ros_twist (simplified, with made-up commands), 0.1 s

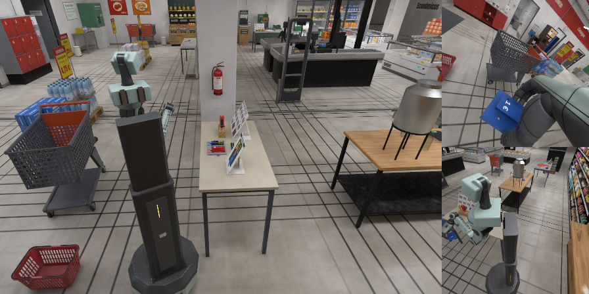R 550 -246 1132, -1 1 -100, 83 56 0, 72, tips 19 8 149, 31 99 150, 8 100 150, -13 52 67. Base. Camera -1386 195 2133, 75 -41 -52, -48 -88 0

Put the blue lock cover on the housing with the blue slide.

twist: {linear: {x: 0.000, y: 0.000, z: 0.000}, angular: {x: 0.00, y: 0.00, z: 0.00}}
gripper: {position: 0.057}
thumb: {thumb_x: 0.000, thumb_y: 0.000, thumb_z: 0.000}
index: {index_x: 0.000, index_y: 0.000, index_z: 0.000}
middle: {middle_x: 0.000, middle_y: 0.000, middle_z: 0.000}
ring: {ring_x: 0.000, ring_y: 0.000, ring_z: 0.000}
cmd_vel: {linear: {x: 0.208, y: -0.004}, angular: {z: -0.48}}
